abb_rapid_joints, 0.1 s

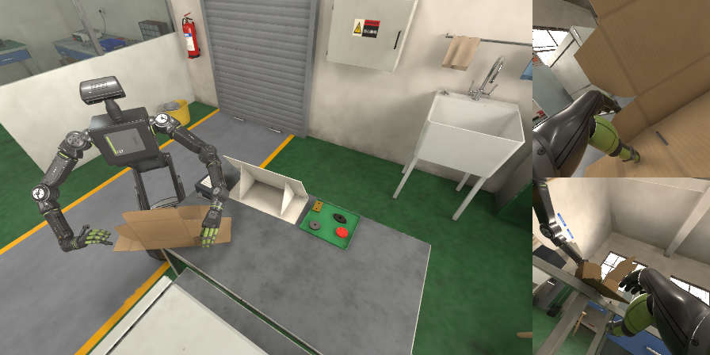R joints 39 48 -77 64 23 72 38, 480 -181 774, 38 87 -31, 13 28 95, 70, tips 15 4 124, 21 89 125, 4 89 125, -12 90 121, -28 92 108. L joints 62 39 -58 47 125 -33 -55, 711 280 845, 38 -40 -83, -78 34 -52, 72, tips 16 6 125, 22 -60 125, 4 -101 125, -13 -101 122, -28 -100 104. Torso joints 338. Base. Camera 1412 352 1825, -69 23 -69, 35 94 -3
T_ROB_R: MoveAbsJ [38.9,47.8,-77.4,63.6,22.7,71.7,38.0], vmax, fine, tool0;
T_ROB_R: g_MoveTo 70.1;
T_ROB_R: Set_thumb [15.3,3.9,124.5];
T_ROB_R: Set_index [21.5,88.8,125.5];
T_ROB_R: Set_middle [4.0,89.2,125.3];
T_ROB_R: Set_ring [-12.5,89.7,121.4];
T_ROB_R: Set_little [-27.6,91.6,108.4];
T_ROB_L: MoveAbsJ [61.9,38.8,-58.0,47.1,124.8,-33.4,-55.2], vmax, fine, tool0;
T_ROB_L: g_MoveTo 71.7;
T_ROB_L: Set_thumb [15.8,6.5,124.5];
T_ROB_L: Set_index [22.2,-59.6,125.4];
T_ROB_L: Set_middle [3.9,-100.9,125.4];
T_ROB_L: Set_ring [-12.6,-101.4,121.6];
T_ROB_L: Set_little [-28.2,-100.5,104.5];
Set_torso [337.5];
Set_base [0.0,0.0,0.0];

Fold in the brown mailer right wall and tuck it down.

T_ROB_R: MoveAbsJ [37.8,40.4,-77.3,54.5,21.9,74.9,36.7], vmax, fine, tool0;
T_ROB_R: g_MoveTo 70.2;
T_ROB_R: Set_thumb [15.4,3.8,124.5];
T_ROB_R: Set_index [21.5,89.0,125.5];
T_ROB_R: Set_middle [4.0,89.4,125.3];
T_ROB_R: Set_ring [-12.5,89.8,121.4];
T_ROB_R: Set_little [-27.6,91.7,108.4];
T_ROB_L: MoveAbsJ [59.3,37.4,-55.0,45.4,126.9,-33.8,-60.8], vmax, fine, tool0;
T_ROB_L: g_MoveTo 74.6;
T_ROB_L: Set_thumb [10.9,10.2,123.2];
T_ROB_L: Set_index [22.2,-58.8,125.2];
T_ROB_L: Set_middle [4.0,-101.3,125.4];
T_ROB_L: Set_ring [-12.6,-101.1,121.5];
T_ROB_L: Set_little [-28.1,-100.6,104.4];
Set_base [0.1,0.0,0.0];
